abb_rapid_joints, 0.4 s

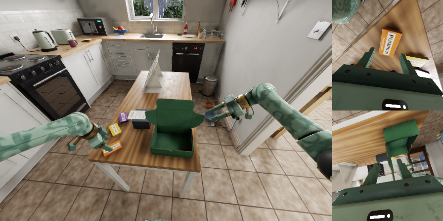R joints 66 39 -50 69 137 -96 -42, 576 -190 195, -1 76 -65, -100 1 3, 50. L joints 47 70 -61 108 93 -74 6, 436 345 64, 16 -19 -97, 76 65 0, 70. Torso joints 314. Base. Camera 158 8 595, 73 7 -68, 10 -100 0
T_ROB_R: MoveAbsJ [65.6,38.8,-50.0,68.7,136.6,-96.3,-41.6], vmax, fine, tool0;
T_ROB_R: g_MoveTo 50.3;
T_ROB_L: MoveAbsJ [46.9,70.3,-60.6,108.3,93.2,-73.7,5.7], vmax, fine, tool0;
T_ROB_L: g_MoveTo 69.7;
Set_torso [314.4];
Set_base [0.0,0.0,0.0];

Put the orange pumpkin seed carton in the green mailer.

T_ROB_L: MoveAbsJ [44.7,68.5,-61.3,105.6,90.3,-70.7,3.9], vmax, fine, tool0;
T_ROB_L: g_MoveTo 66.7;
